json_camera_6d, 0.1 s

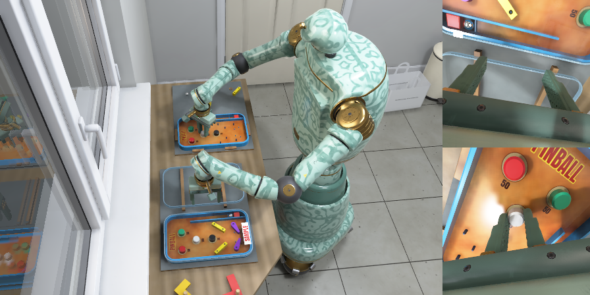R -79 -68 1918, 0 67 74, -77 -47 43, 23. L -56 192 1612, 1 66 75, -100 8 -6, 84. Base. Camera 1425, 0 -66 -75
{"right": {"position": [-0.079, -0.068, 1.918], "rotation": [-0.634, 0.577, -0.515, -0.773, -0.470, 0.426], "gripper": 0.023}, "left": {"position": [-0.056, 0.192, 1.612], "rotation": [0.094, 0.746, -0.660, -0.996, 0.076, -0.055], "gripper": 0.084}, "base": [0.000, 0.000, 0.000]}

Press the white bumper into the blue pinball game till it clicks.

{"right": {"position": [-0.079, -0.061, 1.925], "rotation": [-0.635, 0.576, -0.515, -0.773, -0.471, 0.426], "gripper": 0.000}, "left": {"position": [-0.056, 0.192, 1.612], "rotation": [0.094, 0.746, -0.660, -0.996, 0.076, -0.055], "gripper": 0.084}, "base": [0.000, 0.000, 0.000]}
